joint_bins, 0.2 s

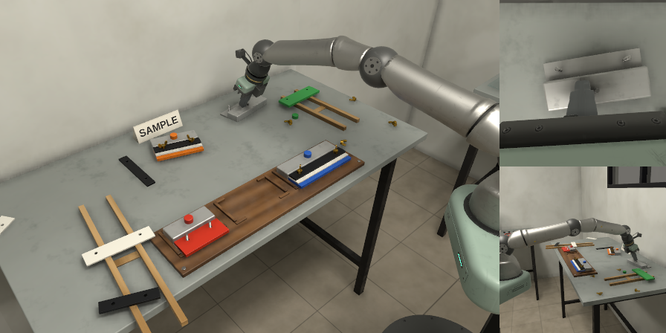R joints 40 75 24 33 -27 51 8, 722 -463 39, 35 -23 -91, -56 -83 0, 0. Torso joints 535. Camera 480 813 768, 13 -78 -61, -99 -17 0

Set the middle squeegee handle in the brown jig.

131 115 125 155 127 117 137 0 128
